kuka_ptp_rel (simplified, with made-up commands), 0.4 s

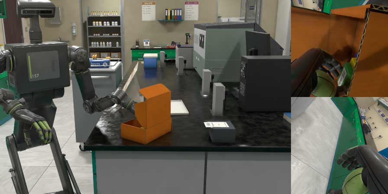R joints 58 60 -67 110 56 -42 6, 525 -199 141, 30 -2 -95, 67 71 20, 58, tips 14 10 124, 21 83 125, 4 83 125, -13 83 121, -27 85 109. L joints -4 13 9 117 -17 -65 -18, 439 421 54, 11 67 -74, -99 5 -10, 25, tips 16 -26 124, 21 -68 126, 4 -65 125, -12 -60 122, -28 -63 109. Torso joints 443. Base. Camera 1656 -556 600, -76 60 -25, 62 79 -1

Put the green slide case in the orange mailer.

R: GRIP(57.5)
L: GRIP(47.5)
L: SET_thumb({thumb_x -0.2, thumb_y 12.6, thumb_z 0.3})
L: SET_index({index_x 0.1, index_y -12.4, index_z 0.4})
L: SET_middle({middle_x 0.0, middle_y -13.4, middle_z 0.2})
L: SET_ring({ring_x 0.0, ring_y -18.1, ring_z 0.0})
L: SET_little({little_x -0.1, little_y -14.8, little_z -0.2})
